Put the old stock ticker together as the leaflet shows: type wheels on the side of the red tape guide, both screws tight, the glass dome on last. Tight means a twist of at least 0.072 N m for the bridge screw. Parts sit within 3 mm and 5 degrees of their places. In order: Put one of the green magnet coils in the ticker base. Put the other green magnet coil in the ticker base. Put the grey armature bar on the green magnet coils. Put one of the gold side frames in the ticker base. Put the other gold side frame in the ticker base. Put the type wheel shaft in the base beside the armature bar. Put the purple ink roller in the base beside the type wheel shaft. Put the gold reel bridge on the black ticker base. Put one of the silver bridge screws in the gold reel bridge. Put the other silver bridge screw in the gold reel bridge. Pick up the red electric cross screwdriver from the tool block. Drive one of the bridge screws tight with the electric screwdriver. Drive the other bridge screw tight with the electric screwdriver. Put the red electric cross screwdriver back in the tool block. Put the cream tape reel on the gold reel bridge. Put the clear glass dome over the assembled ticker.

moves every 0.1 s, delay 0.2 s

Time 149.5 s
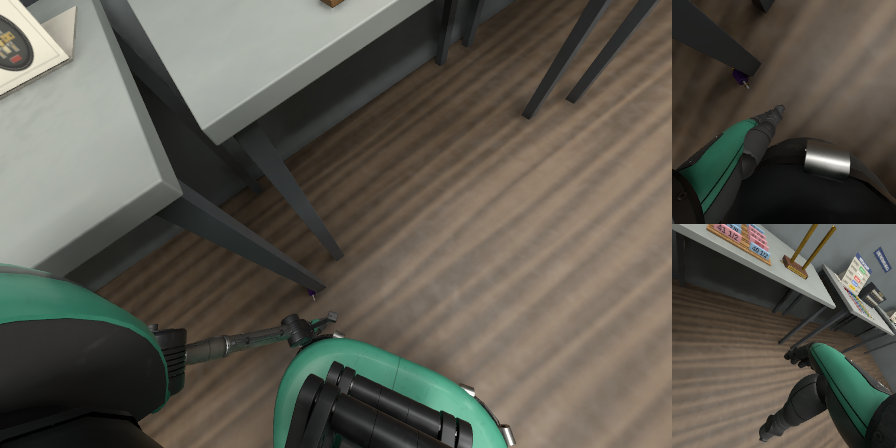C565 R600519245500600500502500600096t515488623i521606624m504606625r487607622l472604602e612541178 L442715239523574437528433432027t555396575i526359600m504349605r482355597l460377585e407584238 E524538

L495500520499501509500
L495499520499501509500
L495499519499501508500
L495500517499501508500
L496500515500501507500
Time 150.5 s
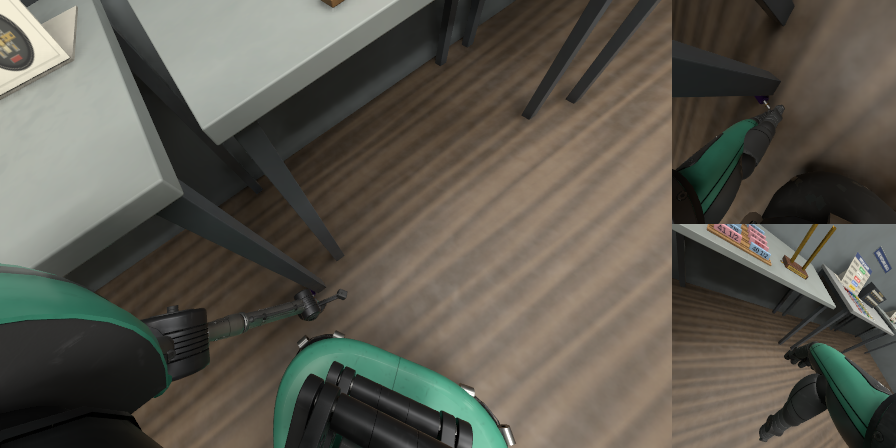C565 R600519245500600500502500600096t515488623i521606624m504606625r487607622l472604602e612541178 L438715253505575435541439433027t555396575i526359600m504349605r482355597l460377585e414587245 E524538

L500500501
L499500503
L499500504
L499500505
L499500505
L499500505
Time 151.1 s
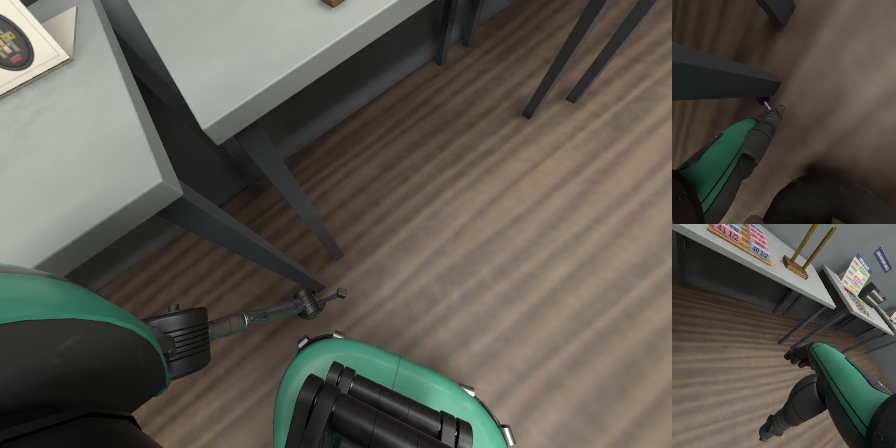C565 R600519245500600500502500600096t515488623i521606624m504606625r487607622l472604602e612541178 L437715254505575435541439433027t555396575i526359600m504349605r482355597l460377585e414587246 E524538

L498500505
L499500505
L499500505500501501500
L499500505
L498501505
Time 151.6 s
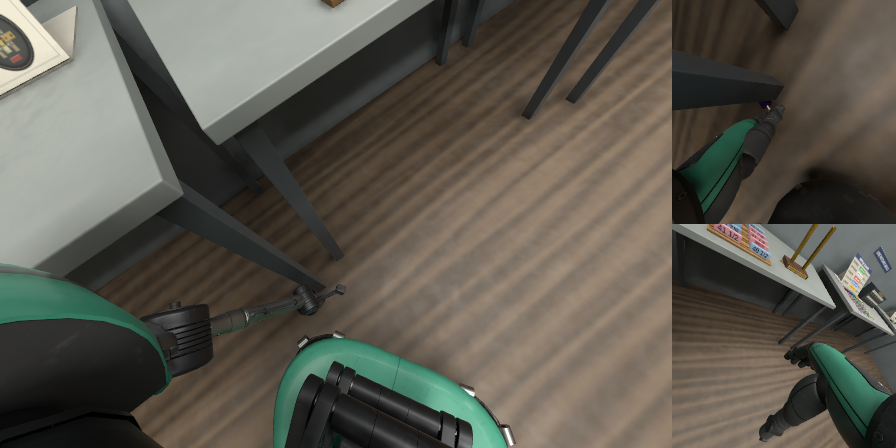C565 R600519245500600500502500600096t515488623i521606624m504606625r487607622l472604602e612541178 L437716257505576435541439433027t555396575i526359600m504349605r482355597l460377585e415587247 E524538

L498502505
L499502504
L498502504
L498503503
L499504502
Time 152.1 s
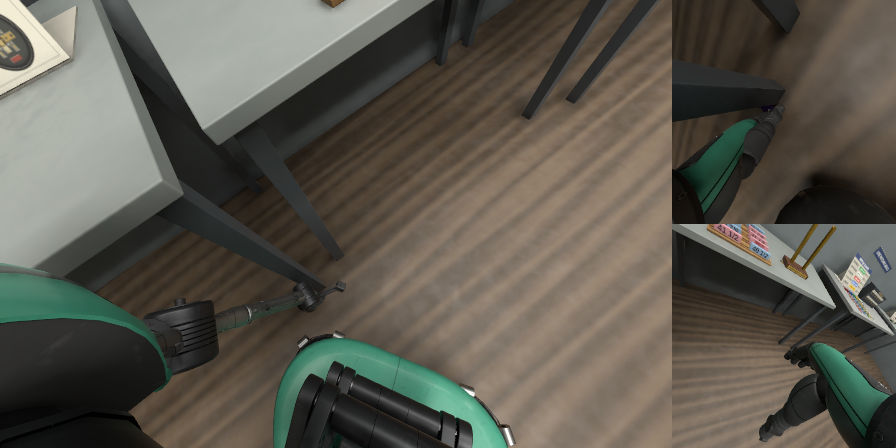C565 R600519245500600500502500600096t515488623i521606624m504606625r487607622l472604602e612541178 L436716259504575434541439432027t555396575i526359600m504349605r482355597l460377585e417587248 E524538

L500505501
L500505501m501498497
L500505501m503497496
L500498500m501497496
hold
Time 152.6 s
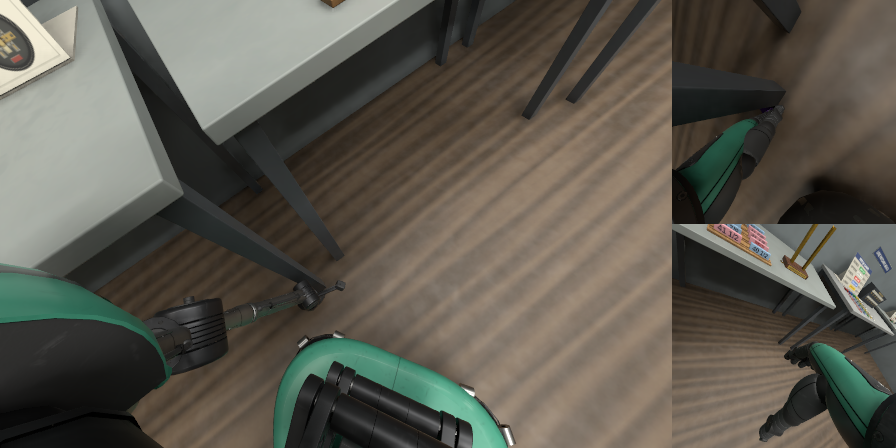C565 R600519245500600500502500600096t515488623i521606624m504606625r487607622l472604602e612541178 L436719260504576435541439432027t555396575i526359600m504350606r482355597l460377585e421589249 E524538

hold
hold
hold
hold
L501500501500498500500
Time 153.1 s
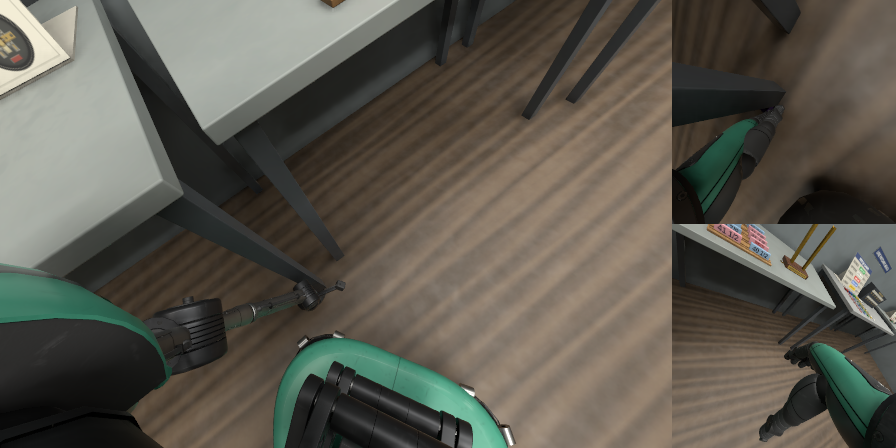C565 R600519245500600500502500600096t515488623i521606624m504606625r487607622l472604602e612541178 L436718260504576435541439432027t555396575i526359600m504350606r482355597l460377585e420588249 E524538

L502499502500496499500
L503499503499495499500
L503499502499495499500
L503499503499495499500
L503499502499494499500
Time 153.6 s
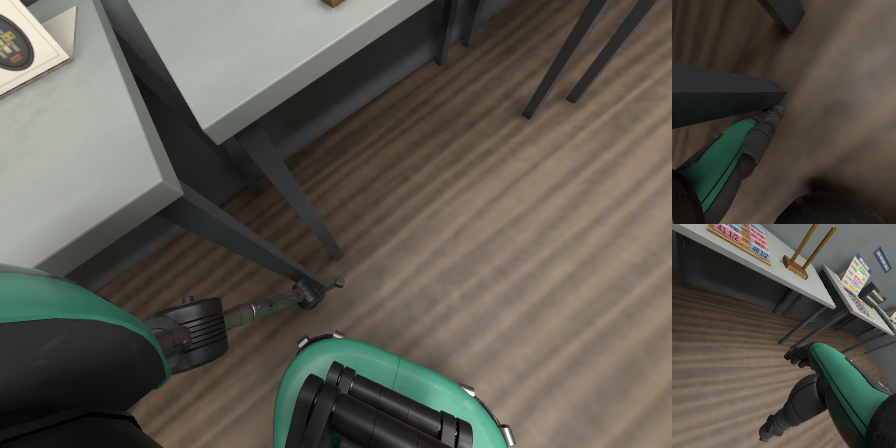C565 R600519245500600500502500600096t515488623i521606624m504606625r487607622l472604602e612541178 L437718261509575434544438435027t555396575i526359600m504350606r482355597l460377585e420588249 E524538

L503499502499494499500
L503500502499494500500
L502501502499496500500
L501502501
L500503500
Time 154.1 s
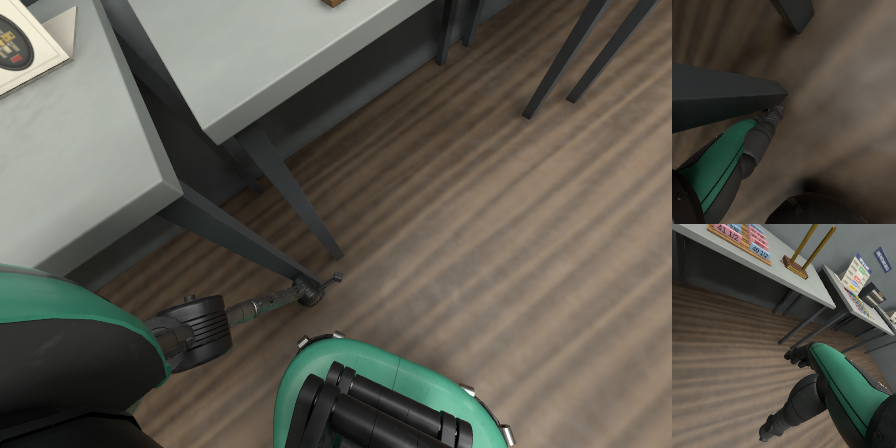C565 R600519245500600500502500600096t515488623i521606624m504606625r487607622l472604602e612541178 L439718262516574434550436441027t555396575i526359600m504350606r482355597l460377585e422589250 E524538

L500504500
L500504500
L500504500
L499504500i501497496
L500504499
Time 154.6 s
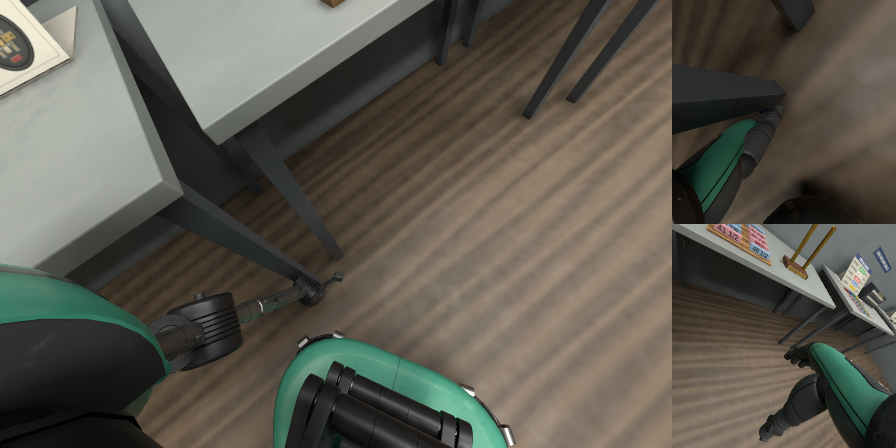C565 R600519245500600500502500600096t515488623i521606624m504606625r487607622l472604602e612541178 L438720262516574434550436441027t555396575i526359600m504350606r482355597l460377585e426589251 E524538

Li501497495
hold
Li500497496
L500500500i500498497
hold
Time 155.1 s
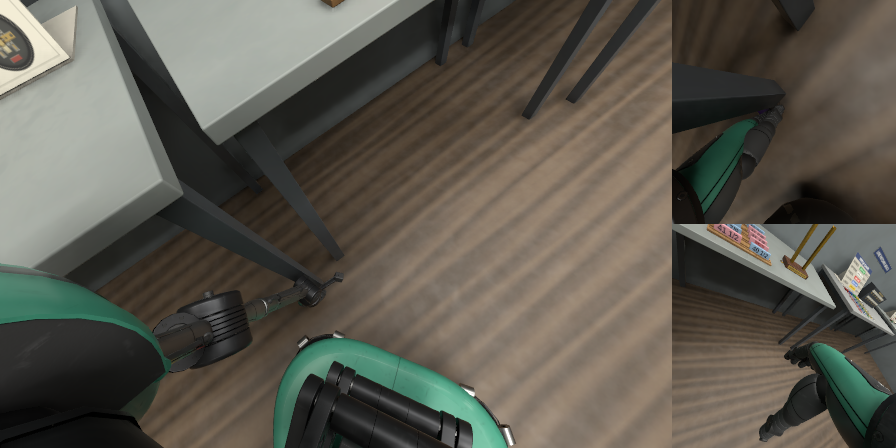C565 R600519245500600500502500600096t515488623i521606624m504606625r487607622l472604602e612541178 L438721262516574434550436441027t555396575i527358600m504350606r482355597l460377585e428590251 E524538

hold
hold
hold
L501500496
L503500493
L504500491
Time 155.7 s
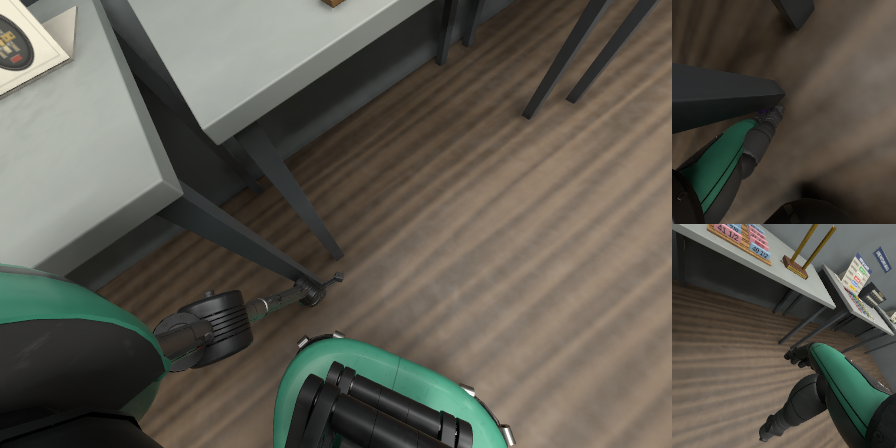C565 R600519245500600500502500600096t515488623i521606624m504606625r487607622l472604602e612541178 L439721262516574434550436441027t555396575i527359600m504350606r482355597l460377585e429590251 E524538

L504499491
L503499490
L503500490
L503500492
L503500491
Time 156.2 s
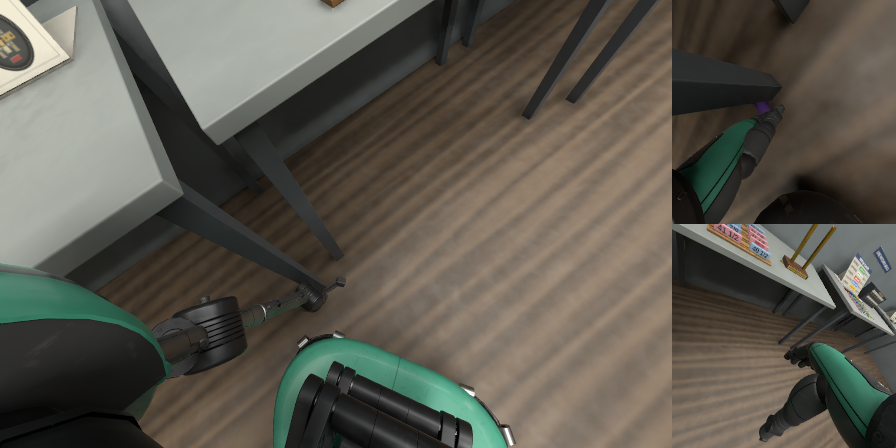C565 R600519245500600500502500600096t515488623i521606624m504606625r487607622l472604602e612541178 L440721257516574434550436441027t555396575i527359600m504350606r482355597l460377585e426590248 E524538

L503499491
L504500490
L503500491
L504500490
L503499491
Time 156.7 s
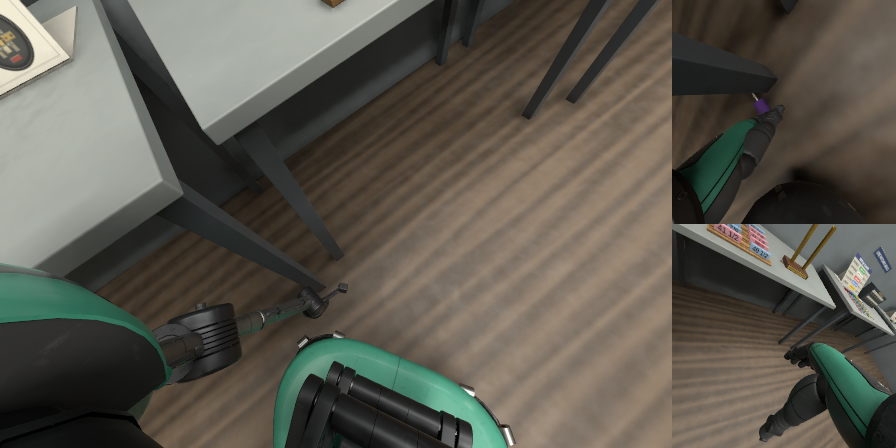C565 R600519245500600500502500600096t515488623i521606624m504606625r487607622l472604602e612541178 L442721253516574434550436441027t555396575i527359600m504349606r482355597l460377585e425590246 E524538

L503499491
L503500495
hold
hold
hold
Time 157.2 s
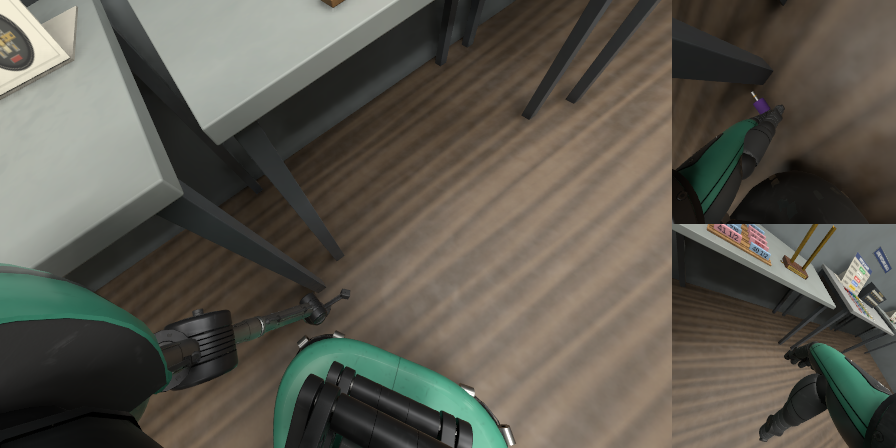C565 R600519245500600500502500600096t515488623i521606624m504606625r487607622l472604602e612541178 L443721249516574434550436441027t555396575i527359600m504349606r482355597l460377585e424590244 E524538

L500499498
L501499495
L502499493
L503499494
L503498495
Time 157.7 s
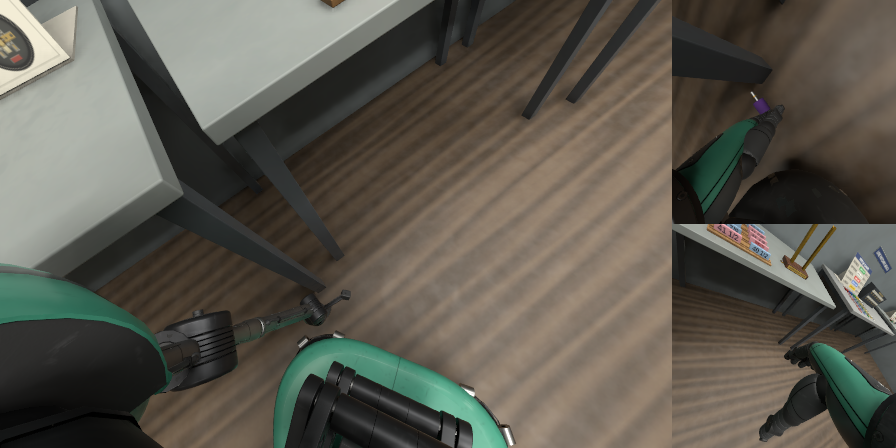C565 R600519245500600500502500600096t515488623i521606624m504606625r487607622l472604602e612541178 L444721248516574434550436441027t555396575i527359600m504349606r482355597l460377585e423590243 E524538

L502497495
L502496495
L501495496
L501494497
L501494498
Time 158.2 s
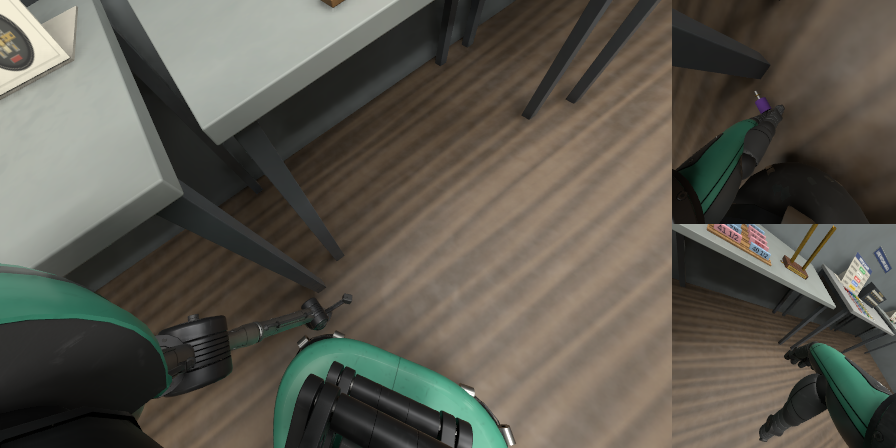C565 R600519245500600500502500600096t515488623i521606624m504606625r487607622l472604602e612541178 L445719245516574434550436441027t555396575i527359600m504349606r482355597l460377585e421590242 E524538

hold
L500499499
hold
hold
L499491500
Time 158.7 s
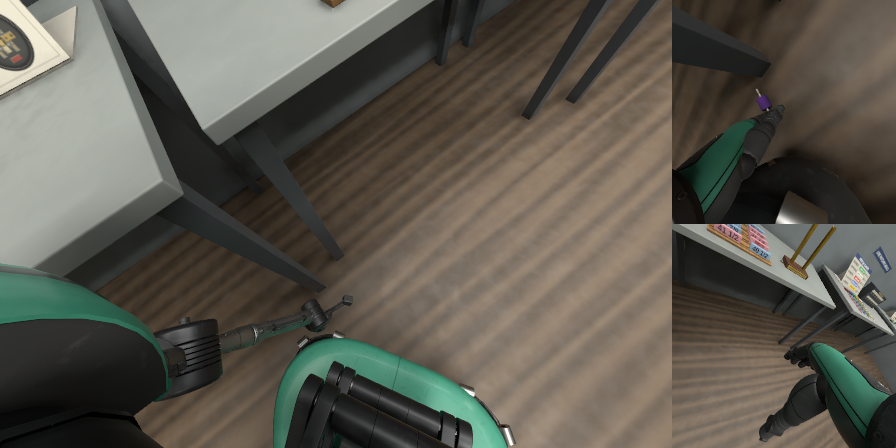C565 R600519245500600500502500600096t515488623i521606624m504606625r487607622l472604602e612541178 L445718244516574434550436441027t555396575i527359600m504349606r482355597l460377585e419589241 E524538

L497484501501500499500
L489485506503500499500e473489501
L482492511506500498500
L477497515508501497500
L475500514508501496500
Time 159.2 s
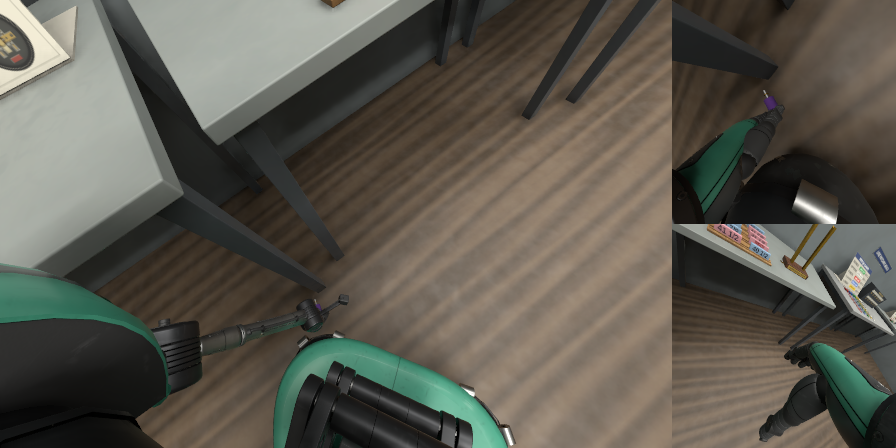C565 R600519245500600500502500600096t515488623i521606624m504606625r487607622l472604602e612541178 L441713247517576437549439438027t555396575i527359600m504349606r482355597l460377585e410585241 E524538

L474501514509501496500
L474501515509500497500
L474501514509500497500
L475502515509500497500
L476502513508500497500
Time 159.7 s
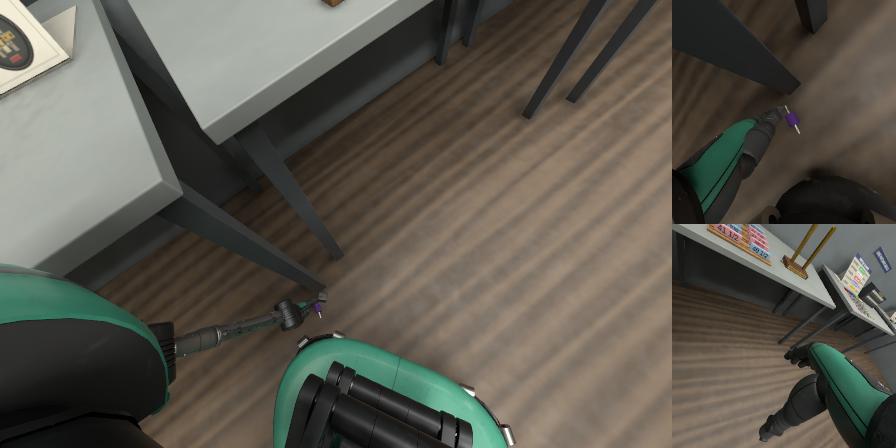C565 R600519245500600500502500600096t515488623i521606624m504606625r487607622l472604602e612541178 L429714255521584449545446429027t555396575i527359600m504349606r482355597l460377585e403582240 E524538

L479501512507501497500
L487500507505500498500
L495500502
hold
hold
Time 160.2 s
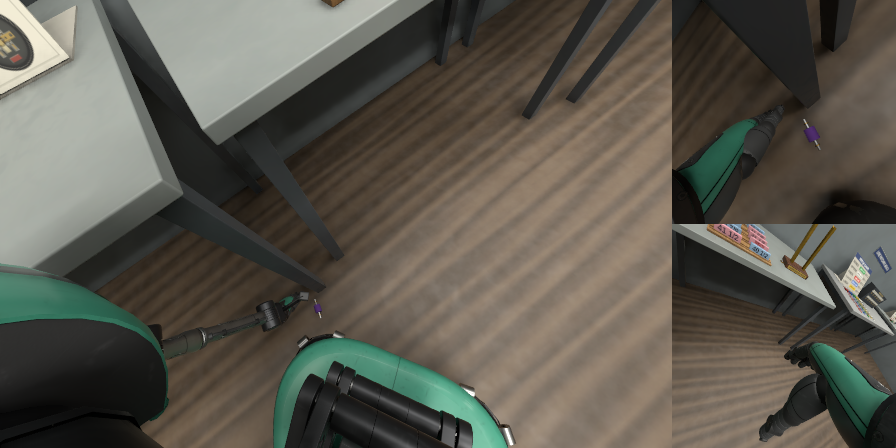C565 R600519245500600500502500600096t515488623i521606624m504606625r487607622l472604602e612541178 L421714259524587457542451424027t555396575i527359600m504349606r482355597l460377585e401581238 E524538

hold
Lt501500500m500496496l500498498
Lt511507504i500502502m500497497r500502502
Lt523532520i499512512m501510509r500520515l500507507
L500500500t514561538i498521517m502527519r504571519l506542520
Lt480583545i498529518m502539519r507597485l515575502
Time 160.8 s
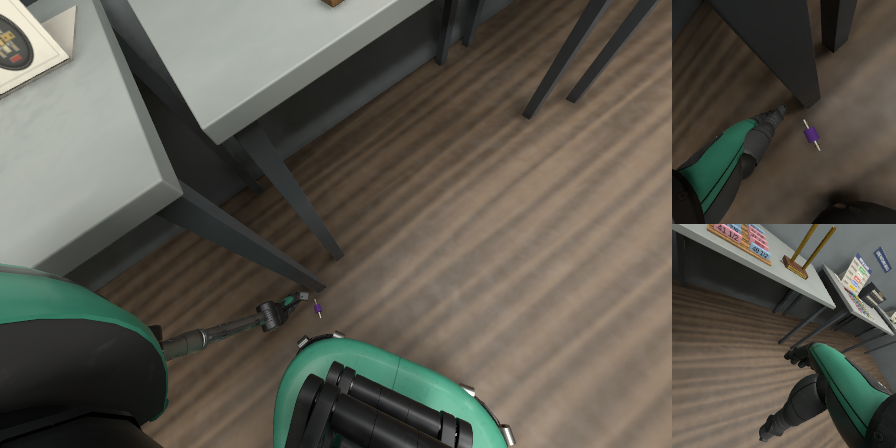C565 R600519245500600500502500600096t515488623i521606624m504606625r487607622l472604602e612541178 L421714259524587458542451424034t568406580i526365606m504350606r482361603l460378587e401581238 E524538

Lt441583529m501533509r507574450l517570469
Lt446557511r503530453l505538458
Lt473524499r501504478l506509475
Lt494511497m500502500r500500495l504501493
Lt495498500i500503501m500504500r500500498l502500495
